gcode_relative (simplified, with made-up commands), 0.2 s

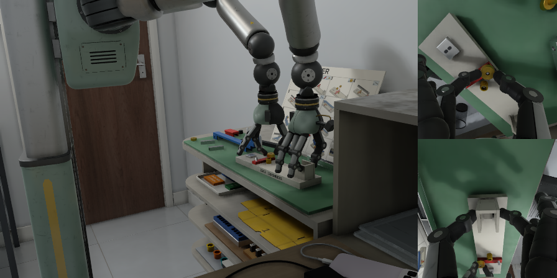R 530 -183 850, 0 0 -100, -96 -29 0, 30, tips 0 -24 144, 23 78 145, 0 24 146, -23 78 145. L 507 4 839, 2 0 -100, 89 -46 2, 17, tips 0 18 144, 23 -93 137, 0 -17 146, -23 -91 138. Base. Camera 30 -1125 1203, 24 94 -25, 96 -26 -6

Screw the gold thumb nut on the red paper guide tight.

T1 G91 G1 X0.0 Y0.0 Z0.0 A0.0 B0.0 C0.0 S15.1
T2 G91 G1 X0.0 Y0.0 Z0.0 A0.7 B0.3 C-24.1 S2.1
